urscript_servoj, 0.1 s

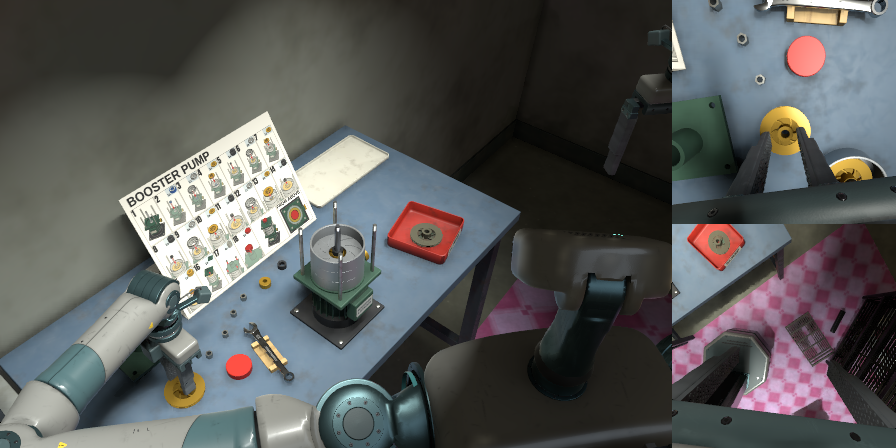R joints 147 55 -114 107 -53 104 -130, 455 -344 419, 1 0 -100, 0 -100 0, 128. L joints 116 94 -124 124 -96 84 -18, 380 524 38, 0 0 -100, -76 -65 0, 37. Torso joints 618. Base. Camera -313 318 1088, 71 -10 -69, -14 -99 0
servoj([2.5703, 0.9638, -1.9853, 1.8744, -0.9316, 1.8218, -2.2662]) # right
rq_move(0) # right
servoj([2.0202, 1.6412, -2.1694, 2.1693, -1.6832, 1.4590, -0.3135]) # left
rq_move(181) # left
set_torso([0.618])
set_base([0.000, 0.000, 0.0000])

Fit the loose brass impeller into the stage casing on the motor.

servoj([2.0180, 1.6392, -2.1704, 2.1760, -1.6849, 1.4565, -0.3049]) # left
set_base([0.000, 0.000, -0.0002])
